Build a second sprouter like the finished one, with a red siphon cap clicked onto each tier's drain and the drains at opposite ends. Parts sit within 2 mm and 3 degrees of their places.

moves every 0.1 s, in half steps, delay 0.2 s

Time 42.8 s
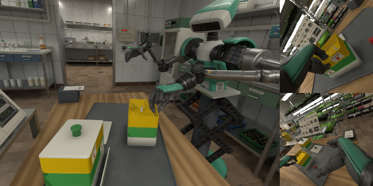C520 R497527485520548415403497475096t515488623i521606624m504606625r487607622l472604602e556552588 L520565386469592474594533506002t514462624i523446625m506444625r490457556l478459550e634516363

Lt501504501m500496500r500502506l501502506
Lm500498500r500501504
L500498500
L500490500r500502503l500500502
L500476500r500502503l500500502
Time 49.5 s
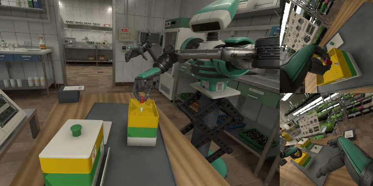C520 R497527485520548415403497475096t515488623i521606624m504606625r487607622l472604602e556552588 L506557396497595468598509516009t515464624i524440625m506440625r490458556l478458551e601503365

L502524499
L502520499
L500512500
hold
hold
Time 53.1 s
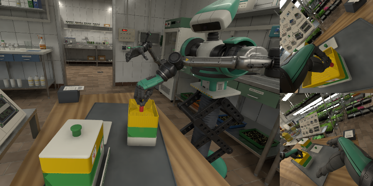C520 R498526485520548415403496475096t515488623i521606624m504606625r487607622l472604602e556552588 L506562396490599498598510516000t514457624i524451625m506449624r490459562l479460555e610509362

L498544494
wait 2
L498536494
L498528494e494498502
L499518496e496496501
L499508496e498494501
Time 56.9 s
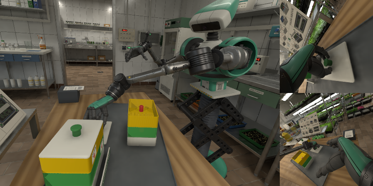C520 R497527485520548415403496475096t515488623i521606624m504606625r487607622l472604602e556552588 L459586382503592460591513538026t515475624i524433625m507433625r490459566l479461560e559515395

Li500505500m500500499
Lt501496500i500505500m500499499
Lt501496500i500501500
Lt501496500i500499500
Lt500496500
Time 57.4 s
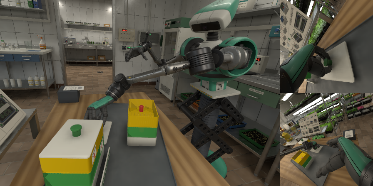C520 R497527485520548415403496475096t515488623i521606624m504606625r487607622l472604602e556552588 L459587382504592460592513538020t514470624i524436626m507433625r490459566l479461560e559515395

L500500500t501495498i499506498m500503499r500500499l500500499
Lt502489496i498511497m499507498r500500497l500500497
L500498500t502488496
L500488500i499508498r500500497l501500497
L500474500r499500497l501499497
L500452500
L500432500m500503499r500500497l500500498
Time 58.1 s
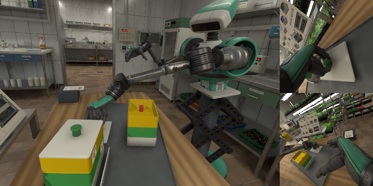C520 R497527485520548415403497475096t515488623i521606624m504606625r487607622l472604602e556552588 L459584382504592460592513538016t514469624i524439625m506436624r490460562l479461555e559514395

L500420500t502485495i498509497m500504498r500499497l500500498
L504414501t502483495i498510497m500505498l500500498e511456488
L520412502t502482494i498511496m500506497r500499497l500499498
L537414502i498512496m500506498
L558420503i498513496r500499498l500499499
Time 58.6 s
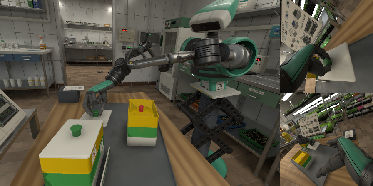C520 R497527485520548415403497475096t515488623i521606624m504606625r487607622l472604602e556552588 L462563383503592460592513538014t513467623i524438626m506437624r490459558l479460552e563505390

L573428504l500499499
Re500502500 L586440504e567464449
L594452503499498498500e572472452
L601470503e575484453
L603488505e575498455
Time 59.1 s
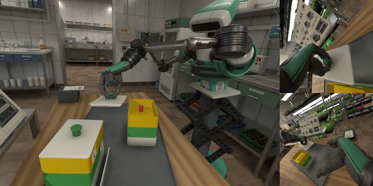C520 R497527485520548415403497475096t515488623i521606624m504606625r487607622l472604602e556552588 L480548383503592460591514538014t513467623i524439626m506437624r490458556l478459551e579495377

L601510505t505483495r499499499e571508461
L590518505
L569524504
L543522502
L522514501
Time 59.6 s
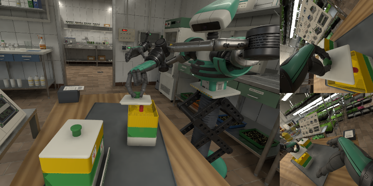C520 R498527485520548415403496475096t515488623i521606624m504606625r487607622l472604602e556552588 L503549384503592460591514538014t514467624i524439626m506437624r490457556l478459551e596497367

hold
hold
hold
L500500500504498499500
L500500500508496499500
L500500500514492497500
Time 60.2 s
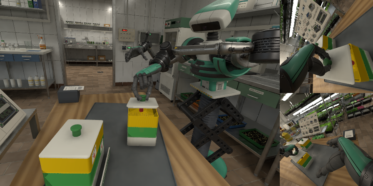C520 R497527485520548415403496475096t515488623i521606624m504606625r487607622l472604602e556552588 L506551384504592461591512539014t514467624i524439626m506437624r489457556l478459551e598498367

L502500499518490496500
L501500497516492497500
L501502497512494498500
L502508499
L500512500
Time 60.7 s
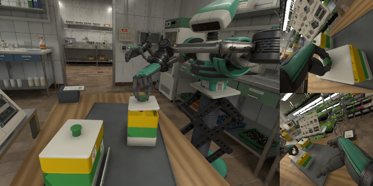C520 R497527485520548415403497475096t515488623i521606624m504606625r487607622l472604602e556552588 L506551385509596472589505546014t514467624i524439626m506437624r489457556l478459551e598499366

L499512503t505483494i497514495
L497508503
L498504505501500502500
L498504505501500504500
L501506502505500509500
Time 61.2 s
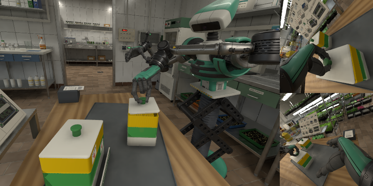C520 R497527485520548415403497475096t515488623i521606624m504606625r487607622l472604602e556552588 L506554385509596474588504547014t514467624i524438626m506437624r489457556l478459551e597499366

L504508499508500512500
L505508496506498511500
L504506499505498509500
L504504499
hold
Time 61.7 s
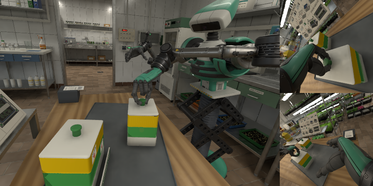C520 R497527485520548415403496475096t515488623i521606624m504606625r487607622l472604602e556552588 L506556385502598478587509548014t514467624i524439626m506437624r489457556l478459551e601502365

L502500499
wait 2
L500500500t503491498i499507498m500502500
Lt500501500i500501500m500501500
Li500499500m500499500
Lt500501500i500498500m500498500
Lt500501500i500498500m500497500
Lt501503500i500497500m500497500
Lt501510500i499490499m500492500r500501504l500500502
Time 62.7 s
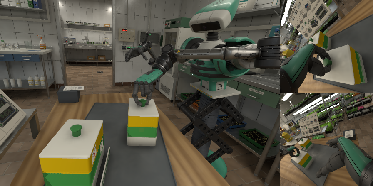C520 R497527485520548415403496475096t515488623i521606624m504606625r487607622l472604602e556552588 L506556385501598479587510548019t513469624i524436626m506435625r489457556l478459551e602502365

Lt502513500m500492500l500501503
Lt502513500m500495500r500502507l501502506
Lt502510500i500498500
L502496499r500499503l500500503
L502488499t502505501r500500502l500500502
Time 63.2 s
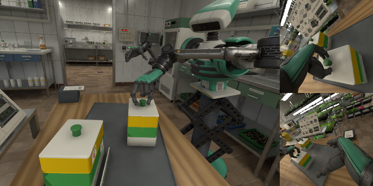C520 R497527485520548415403496475096t515488623i521606624m504606625r487607622l472604602e556552588 L506556385501598479587510548040t515481623i523426625m506427625r490459562l478461556e602502365

L507470502t501501501r500500502
L520448504t499496500r500501503
L541434507t499503500i500492500m500492500r500501501l501500501
L558430509t499509500i500487500m500486500r500501501l501500501
L570434512
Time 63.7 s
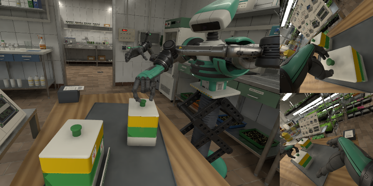C520 R497527485520548415403497475096t515488623i521606624m504606625r487607622l472604602e556552588 L510547386500598479587510548043t515484624i523425625m506426625r490459566l478461559e606502364

L576442512m500493500
L567458511
L548476509
L527490505499500498500
L511496502
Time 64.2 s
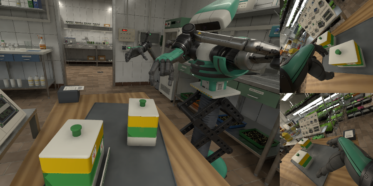C520 R498527485520548415403496475096t515488623i521606624m504606625r487607622l472604602e556552588 L526535388500598479587510548065t515493624i523414625m506413625r490460566l479461559e618504362

hold
L500500500
hold
hold
hold
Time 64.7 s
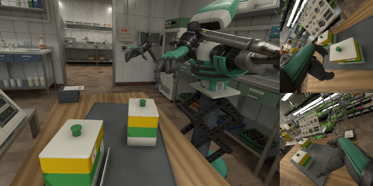C520 R497527485520548415403497475096t515488623i521606624m504606625r487607622l472604602e556552588 L528534389500598479587510548065t515493624i523414625m506413625r490460566l479461559e619505362

hold
hold
hold
hold
hold
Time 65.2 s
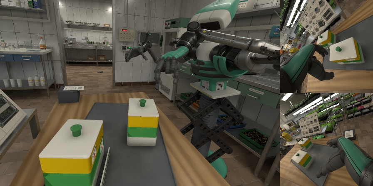C520 R497527485520548415403496475096t515488623i521606624m504606625r487607622l472604602e556552588 L528534389501598479587510548065t515493624i523414625m506413625r490460566l479461559e619505362

done
